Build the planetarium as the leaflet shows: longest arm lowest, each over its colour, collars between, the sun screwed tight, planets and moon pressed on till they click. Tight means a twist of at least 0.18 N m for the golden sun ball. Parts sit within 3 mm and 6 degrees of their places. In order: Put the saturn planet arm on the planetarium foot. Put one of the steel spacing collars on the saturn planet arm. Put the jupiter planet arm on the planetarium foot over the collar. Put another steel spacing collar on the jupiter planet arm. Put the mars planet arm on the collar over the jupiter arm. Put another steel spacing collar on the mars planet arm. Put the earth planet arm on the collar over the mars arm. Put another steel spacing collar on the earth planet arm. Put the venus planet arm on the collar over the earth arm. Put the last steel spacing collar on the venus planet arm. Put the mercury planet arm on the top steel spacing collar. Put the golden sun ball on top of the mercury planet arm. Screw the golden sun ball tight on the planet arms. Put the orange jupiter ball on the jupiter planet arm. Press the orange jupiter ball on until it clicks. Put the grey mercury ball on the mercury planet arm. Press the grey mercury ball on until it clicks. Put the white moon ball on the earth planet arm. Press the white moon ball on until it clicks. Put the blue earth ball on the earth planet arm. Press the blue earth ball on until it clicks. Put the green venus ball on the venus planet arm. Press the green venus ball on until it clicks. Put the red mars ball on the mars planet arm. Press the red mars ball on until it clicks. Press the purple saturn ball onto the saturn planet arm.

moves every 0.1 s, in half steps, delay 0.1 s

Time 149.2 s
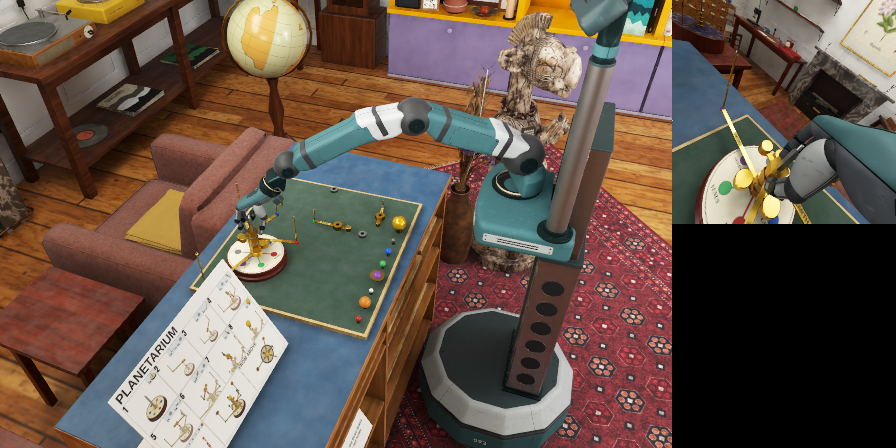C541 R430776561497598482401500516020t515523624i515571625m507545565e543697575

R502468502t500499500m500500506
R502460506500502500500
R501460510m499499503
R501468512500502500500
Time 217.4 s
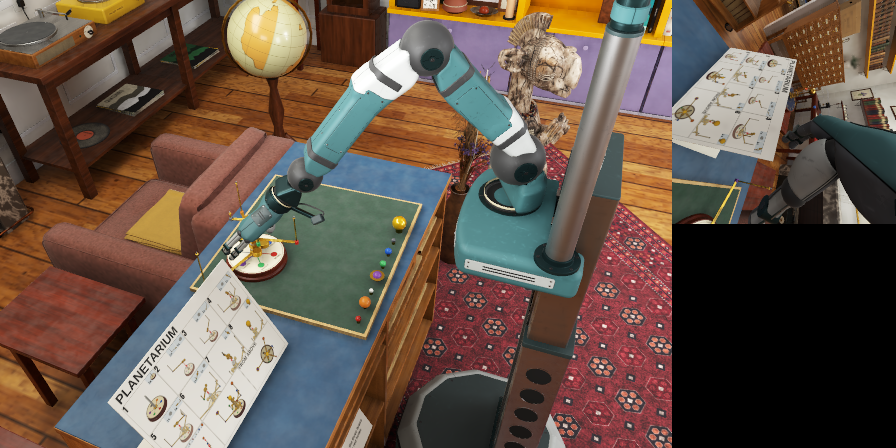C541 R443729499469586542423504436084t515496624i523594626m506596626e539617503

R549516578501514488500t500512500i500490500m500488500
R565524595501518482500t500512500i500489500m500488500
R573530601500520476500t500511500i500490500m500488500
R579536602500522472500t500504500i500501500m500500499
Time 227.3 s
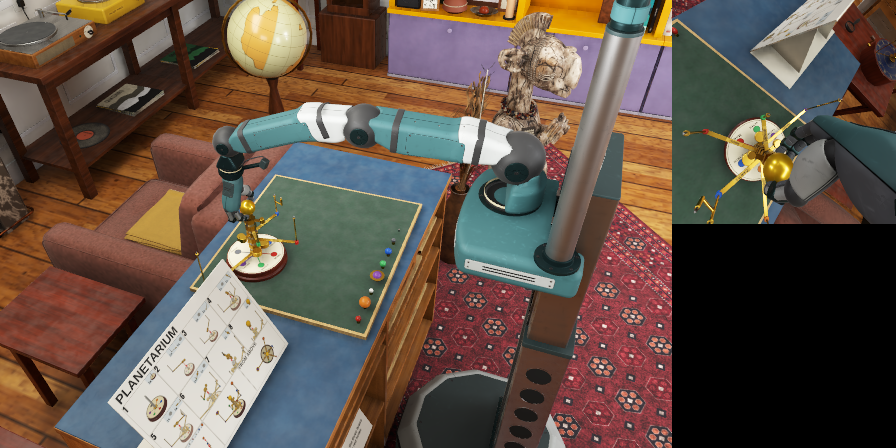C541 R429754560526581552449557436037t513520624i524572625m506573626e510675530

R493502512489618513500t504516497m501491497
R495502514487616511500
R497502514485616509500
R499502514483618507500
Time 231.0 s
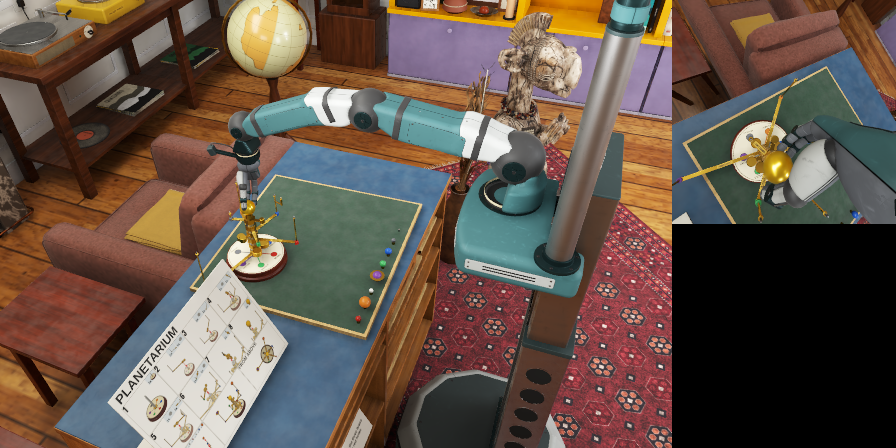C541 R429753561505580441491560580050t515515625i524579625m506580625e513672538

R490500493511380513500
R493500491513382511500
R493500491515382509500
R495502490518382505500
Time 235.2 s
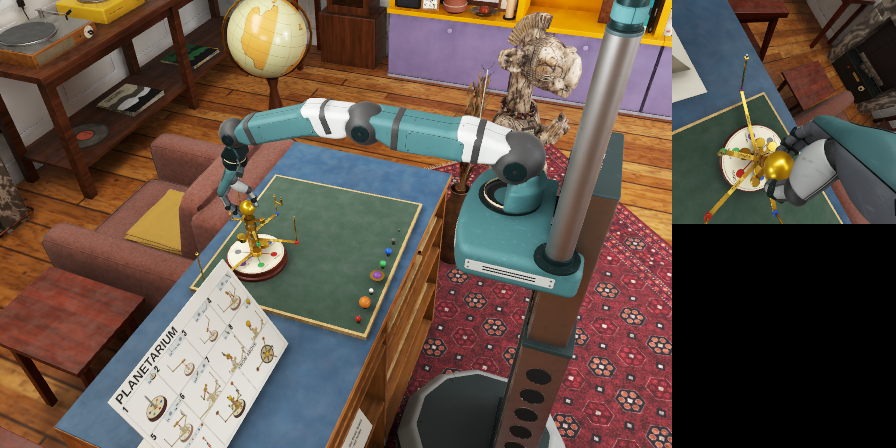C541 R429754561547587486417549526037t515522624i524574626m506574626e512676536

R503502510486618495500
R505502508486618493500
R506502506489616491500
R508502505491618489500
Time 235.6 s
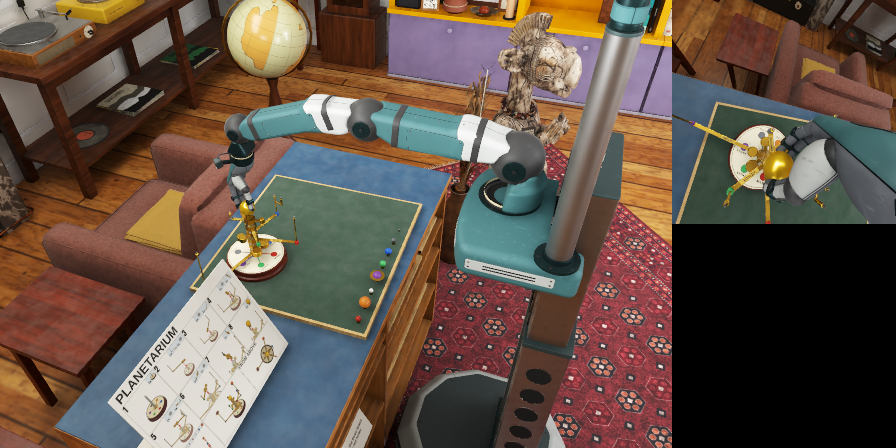C541 R429754561521582447464557574037t516521624i524573625m506573625e513674538

R510502501494618494500
R510502499496618496500
R510500495498618498500
R511500493500620500500
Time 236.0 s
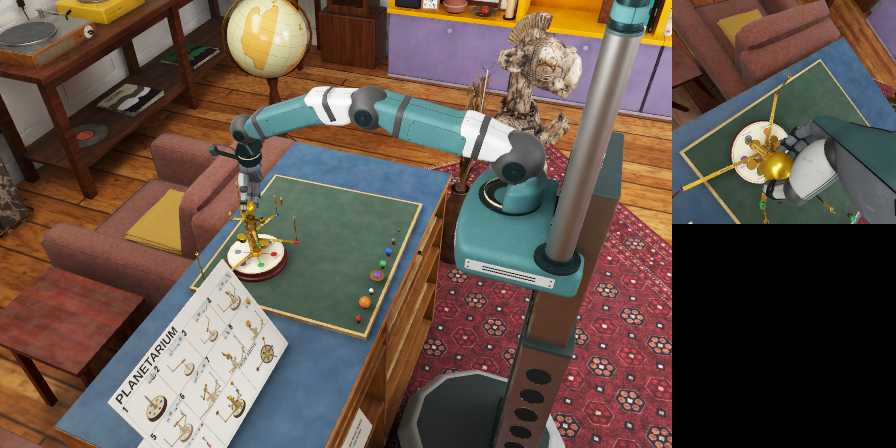C541 R430754561481580443524560576037t516520624i524572625m506572624e514667537

R509500491500620500500
R507500490500618500500
R503500488500618500500
R501500488500610500500t501516497i499493499m500494499
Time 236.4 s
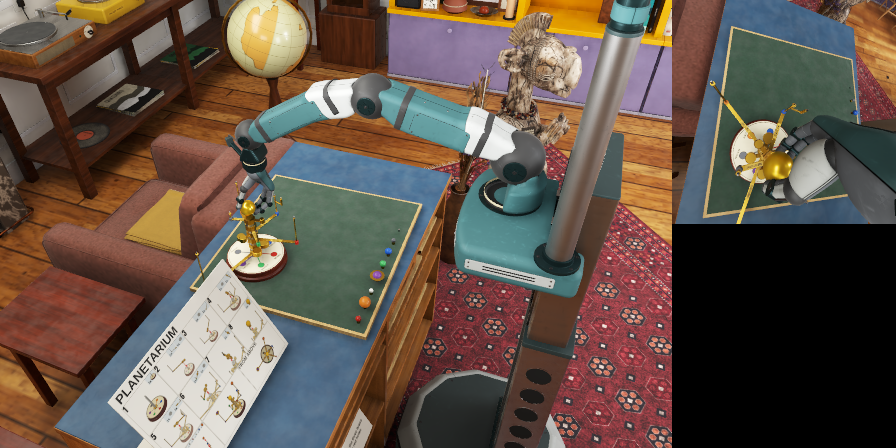C541 R430754561442580482576560524037t516520625i524572625m506572624e515658533

R501500492500572500500t500505499i500497499m500498499
R500500498500530500500t500499500i500501500m500501500
Rt500497500i500503500m500503500
Rt500495500i500505500m500504500
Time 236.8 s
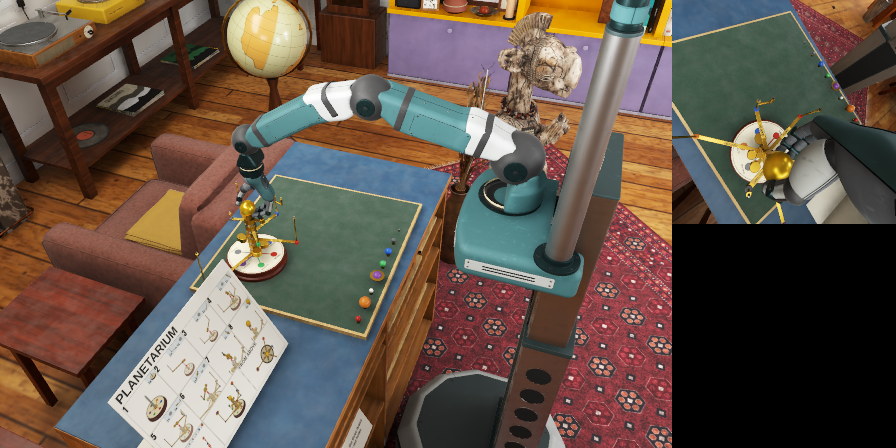C541 R430754561440580507579560491039t516519625i524574625m506573624e514658532

R500502500500498500500t500494500i500506500m500506500
Rt499496500i500504500m500505500
Rm500502501
hold
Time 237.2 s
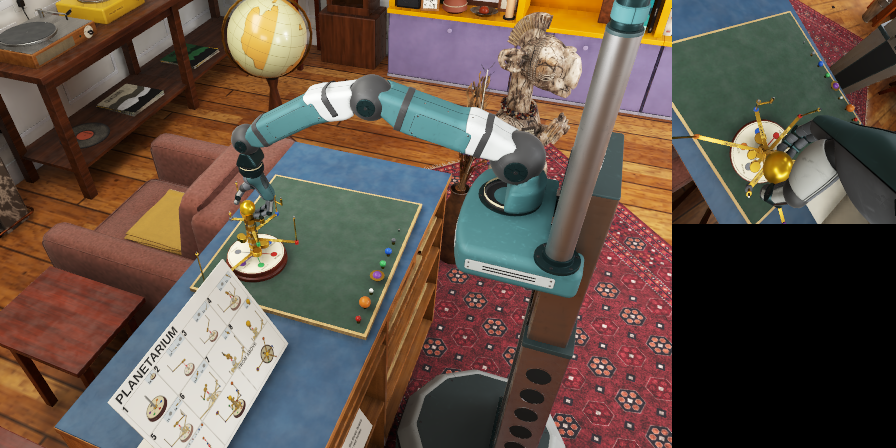C541 R430754560440580507579560491050t516514625i524579625m506579625e514658532

hold
R502498506500454500500t500501500
R499494510500406500500
R497494514500384500500
R495500512500382500500
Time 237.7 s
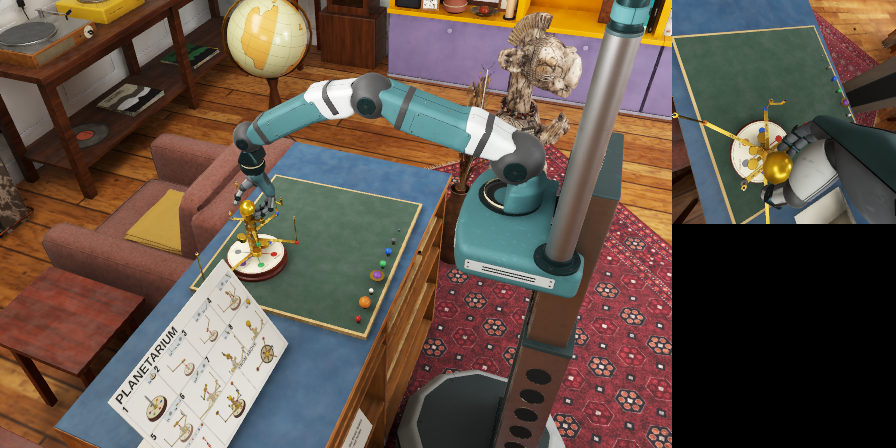C541 R430753561443580482576560524050t515514625i524580625m506579626e515658534

R493502510500382500500
R490502505500382500500
R490502503500380502500
R490502503502382502500
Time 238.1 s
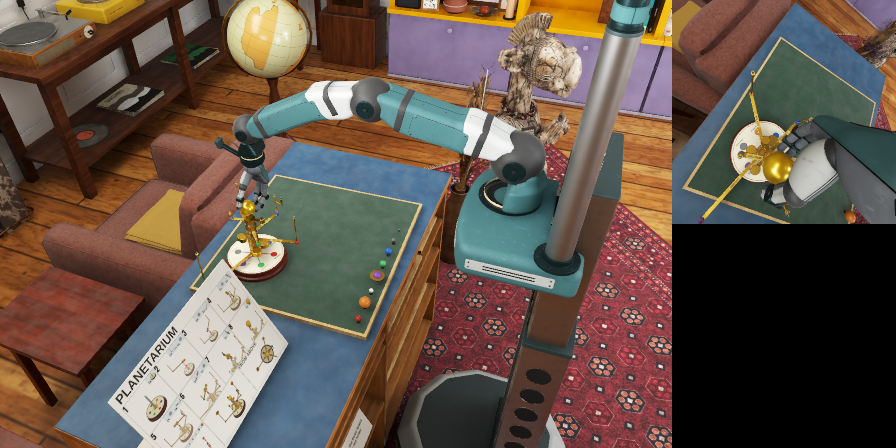C541 R429753561476580445533560573050t515515625i524580625m506579626e514666537

R490502501504382506500
R490502497507382511500
R490500493511382513500
R493500491513382511500
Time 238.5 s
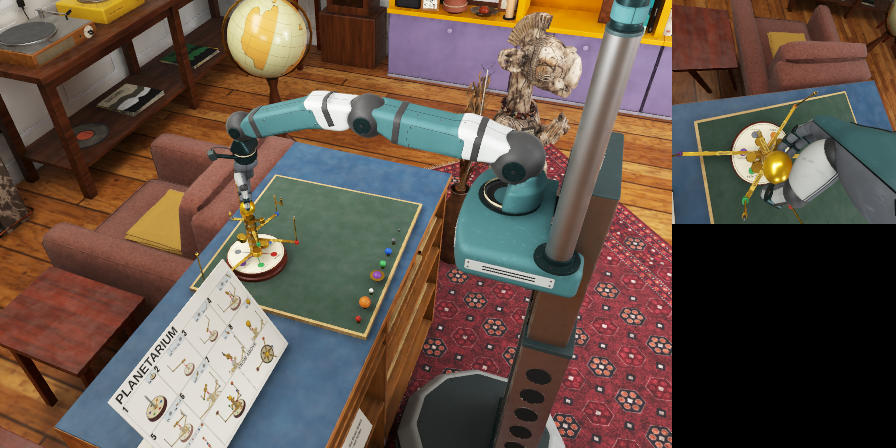C541 R429753561520582447464557574050t515515625i524580625m506579626e513674538

R493502491515382509500
R495502490518382505500
R497502488518382501500
R499500488516384499500
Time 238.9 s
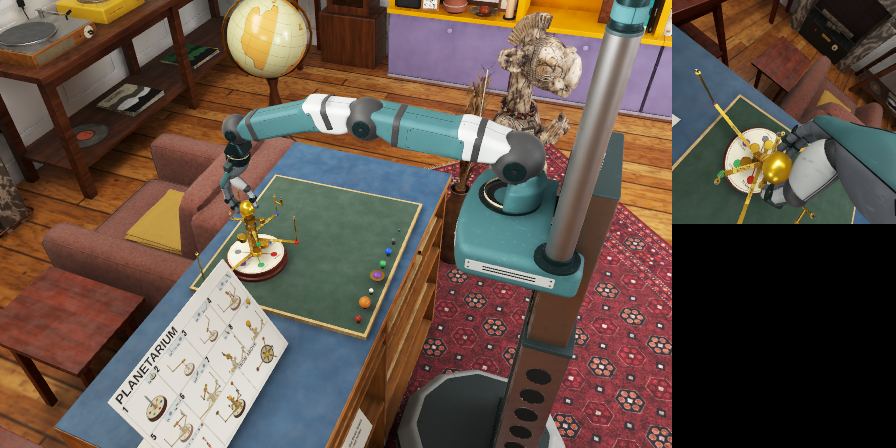C541 R429753561544587480419548534050t515515625i524580625m506579626e512674536

R501502488516384495500
R503502488515382491500
R505504490513384489500
R507504490511384487500
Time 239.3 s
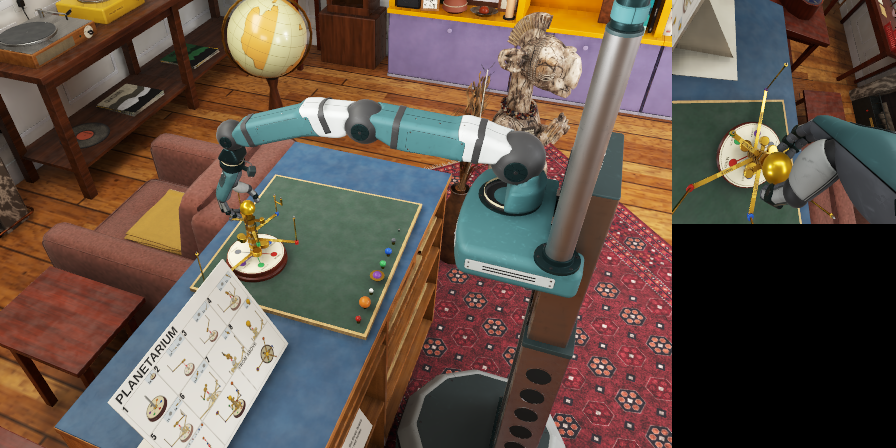C541 R429753560540585535424552461050t515515625i524580625m506579626e511674531

R509504493507382484500
R510502497505382482500
R510504499503382484500
R510502501501382486500
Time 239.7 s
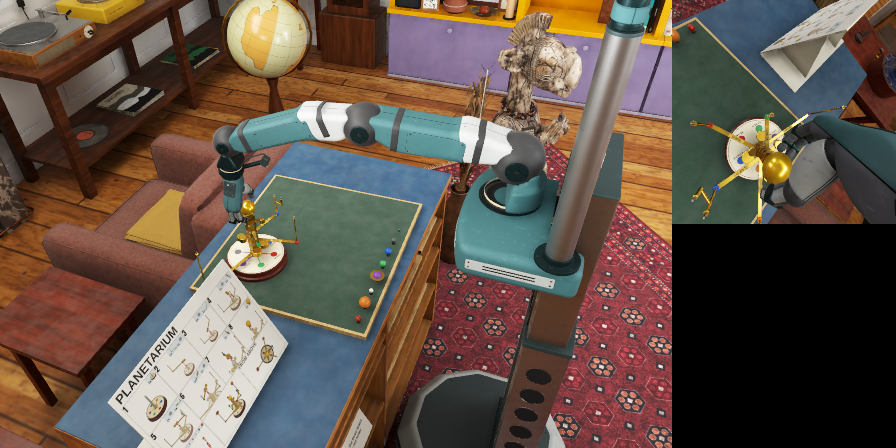C541 R429753560507579560483560422050t515515625i524580625m506579626e510672529

R510500503501382490500
R512502505500382496500
R510506507500382500500
R509510509500390500500t500505500i500495500m500495500
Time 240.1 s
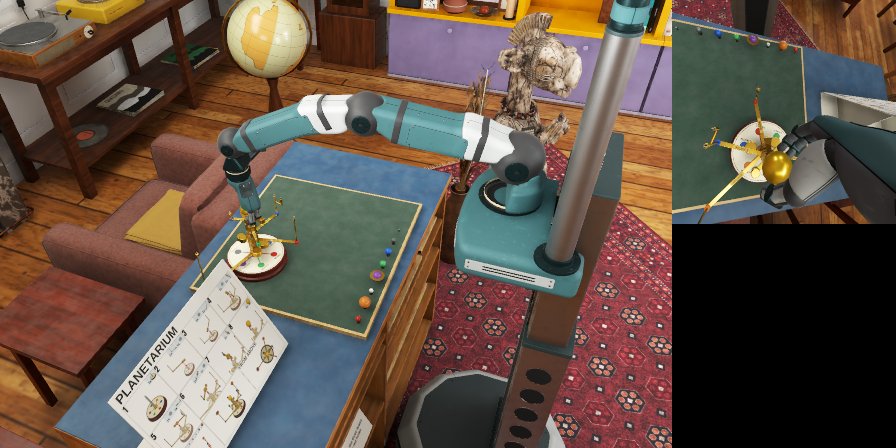C541 R430753560462580547549560437050t515515625i524580625m506579626e512662529

R506508506500428498500
Rt500505500i500495500m500495500
Rt500505500i500495500m500494500
R500504498500500500500t499500500i500496500m500494500
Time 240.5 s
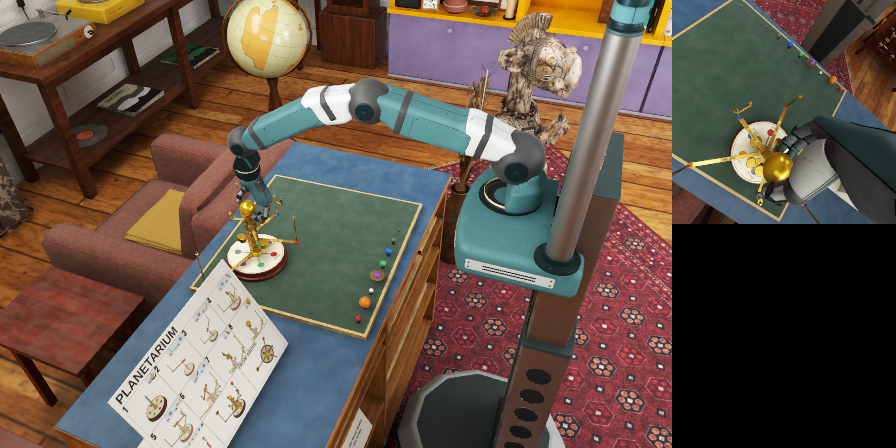C541 R430754560447580528571560463041t516518625i524575625m506574626e513660530

Ri500495500m500499499
Rt500508499i499498500m500497499
R498502500t501518496i499495499m500494497
R498502500500508500500t502524494i499492498m500490497
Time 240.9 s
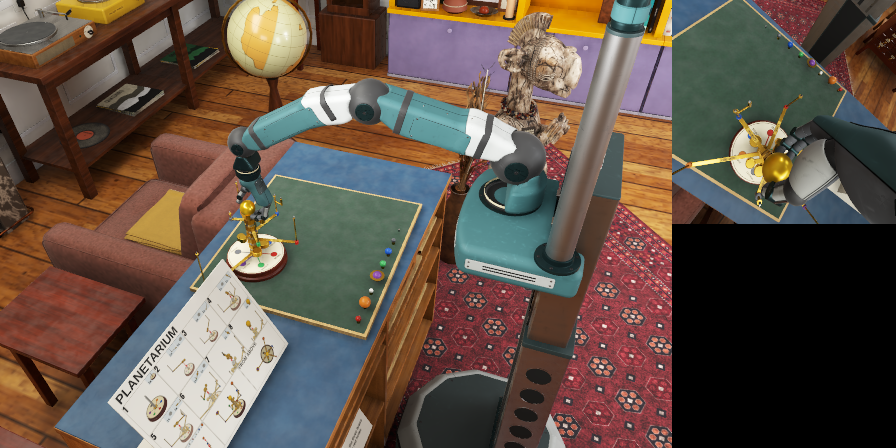C541 R430754560447580528571560463040t515518625i524572625m506572625e513660530

R496502496500548500500i499491498
R495502492500590500500t501522495i499490498m500489497
R493502491500614500500
R490502493500618502500t502522495
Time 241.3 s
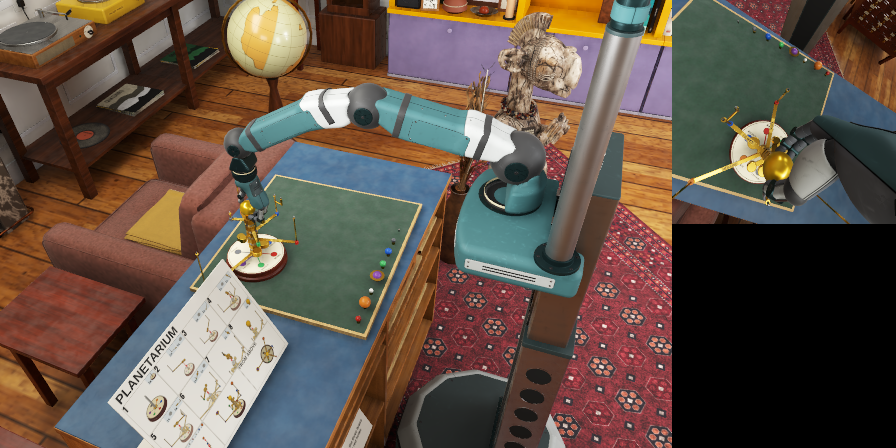C541 R430754560463580547550560437037t515520624i524572625m506572625e511666529

R488502495500618506500
R490502497499618510500
R490502501499618514500
R490502503497618518500
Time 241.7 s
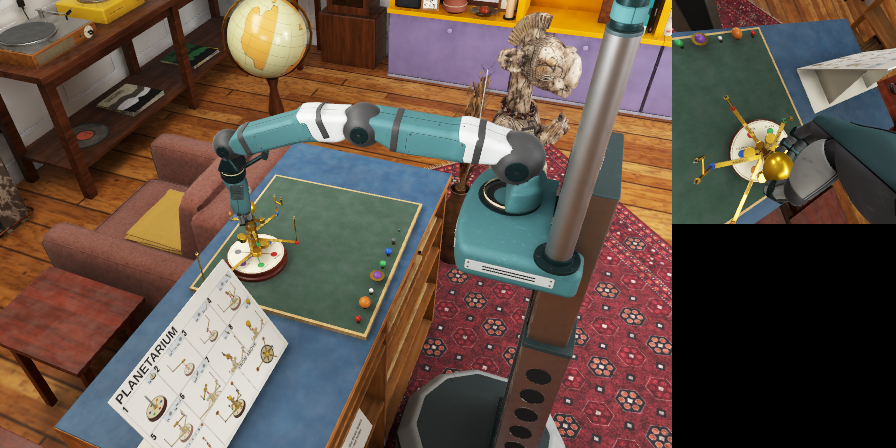C541 R429754560507580560484560422037t514520624i524572625m506572625e510676529

R492500505495618518500
R493500508491618517500
R493500510489618513500t505522495m499488496
R495500512487618511500
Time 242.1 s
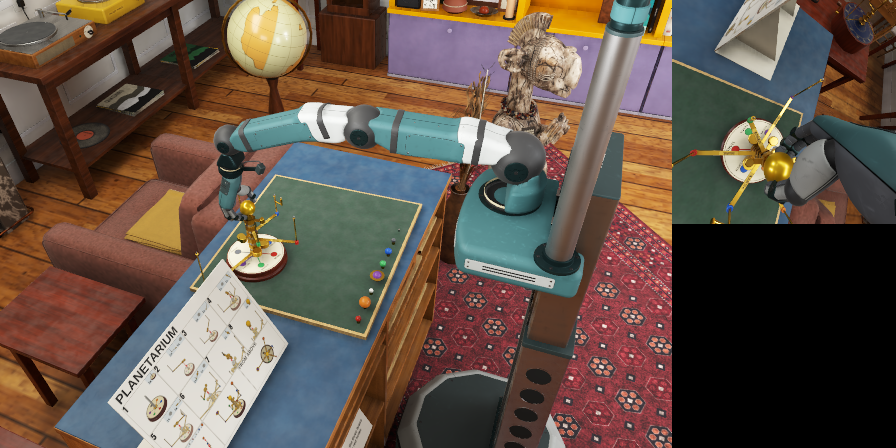C541 R429754560538584540430554453037t513521624i524572625m506573626e510675531

R497502512485618509500
R499502512485618507500t506521495i498489497m500487495
R499502512484618503500
R501502510484618499500
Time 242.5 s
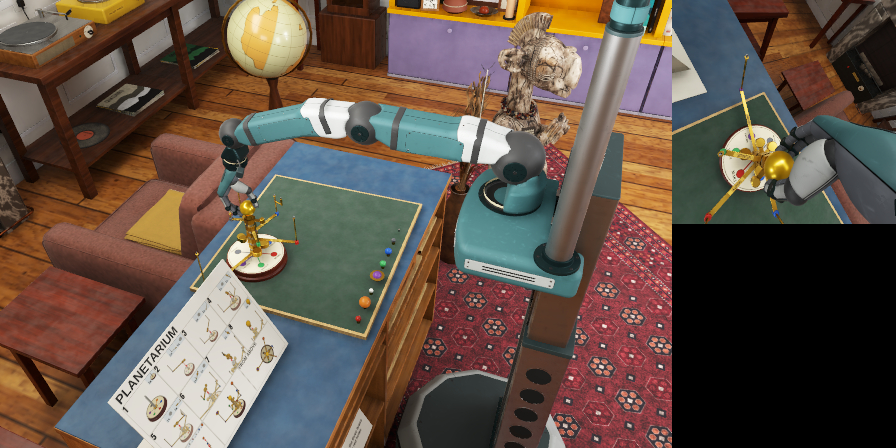C541 R429754561547587486417549526036t515522624i524573625m506573626e512676536

R503502510484618495500
R505502508486616493500
R506502506489616491500
R508502503491618489500
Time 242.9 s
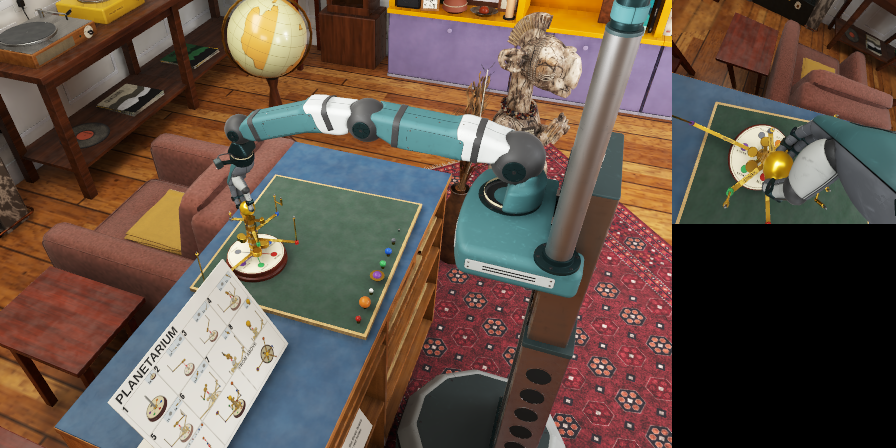C541 R429755561525583450456556570036t517521624i524573625m506572625e513675538

R510500501495620492500t501522494m500490497
R510500499496618496500
R510500495500618498500
R511500493500618500500
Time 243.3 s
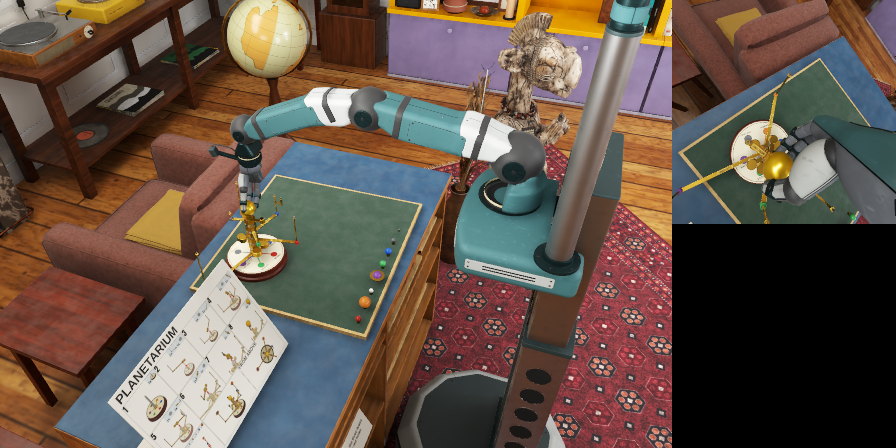C541 R430755561476580445532560573036t516520625i524572625m506571625e514664537

R509500491500618500500
R507500490500618500500
R505500488500618500500
R503500488500612500500t501517496i499493499m500493498
